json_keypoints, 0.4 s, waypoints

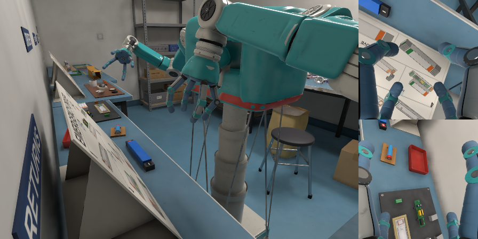R 329 -465 244, 57 69 -45, 75 -66 -6, 126, tips 0 -73 123, 72 0 123, 0 72 123, -72 0 123. L 362 191 209, 30 -8 -95, -90 31 -31, 69, tips 0 41 123, 41 0 123, 0 -41 123, -41 0 123. Base. Camera 628 580 373, -49 -79 -36, -85 53 -1
{"right": {"points": [260.3, -547.6, 297.5, 273.7, -416.7, 248.1, 383.5, -512.7, 239.5], "thumb": [0.0, -72.6, 123.2], "index": [72.4, 0.0, 123.3], "middle": [0.0, 72.4, 123.3], "ring": [-72.4, 0.0, 123.3]}, "left": {"points": [326.4, 201.0, 323.1, 322.6, 205.0, 195.3, 402.2, 177.7, 222.7], "thumb": [0.0, 41.4, 122.9], "index": [40.5, 0.0, 123.0], "middle": [0.0, -40.5, 123.0], "ring": [-40.6, 0.0, 123.0]}, "base": [0.0, 0.0, 0.000]}

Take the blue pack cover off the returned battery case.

{"right": {"points": [261.0, -547.0, 297.8, 274.5, -416.2, 248.5, 384.3, -512.2, 240.1]}, "left": {"points": [324.9, 202.2, 323.1, 321.4, 206.2, 195.4, 400.8, 178.9, 222.9], "thumb": [0.0, 41.5, 122.9], "index": [40.8, 0.0, 123.0], "middle": [0.0, -40.8, 123.0], "ring": [-40.8, 0.0, 123.0]}, "base": [47.5, 1.5, -0.056]}
